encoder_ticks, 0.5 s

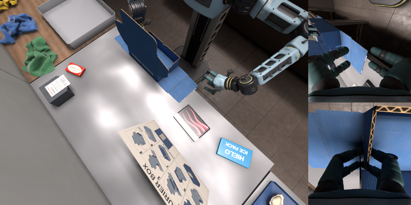R joints 117 26 -130 108 -78 56 158, 456 -99 850, 11 1 -99, -5 100 0, 0, tips 19 4 124, 19 17 128, -19 8 122, -19 -6 120. L joints 82 102 -101 108 -45 64 89, 367 348 867, 15 -70 -69, -12 68 -72, 42, tips 19 29 113, 19 -29 113, -19 -29 113, -19 28 112. Torso joints 628. Base. Camera 790 436 1577, -19 -24 -95, -74 67 -2
3385,2345,573,3272,1159,2688,3850,0,19,4,124,19,17,128,-19,8,122,-19,-6,120,2984,3205,904,3281,1533,2774,3058,42,19,29,113,19,-29,113,-19,-29,113,-19,28,112,628,0,0,2048

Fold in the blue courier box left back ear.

3352,2331,593,3203,1238,2739,3771,0,19,19,112,19,-1,122,-20,-1,117,-19,3,115,2927,3098,772,3070,1702,2754,2801,42,19,29,113,19,-29,113,-19,-29,113,-19,29,113,628,0,0,2048
